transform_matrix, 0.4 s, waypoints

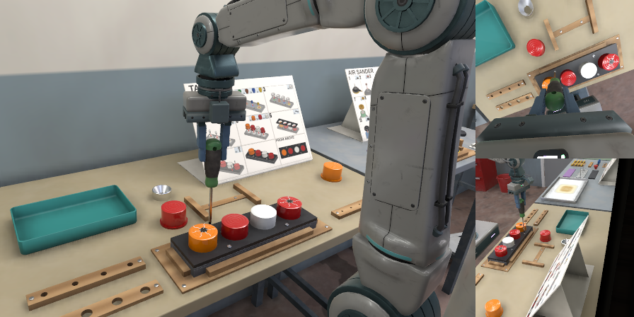R 445 34 1072, 0 0 -100, -30 -95 0, 31. Base. Camera -117 388 1351, 74 -55 -40, -57 -82 6
matrix: 0.953 -0.303 0.004 0.445 -0.303 -0.953 0.002 0.034 0.003 -0.003 -1.000 1.072; gripper: 0.031
base: 0.000 0.000 0.000

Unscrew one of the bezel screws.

matrix: 0.792 0.611 0.002 0.446 0.611 -0.792 -0.005 0.034 -0.002 0.005 -1.000 1.068; gripper: 0.000
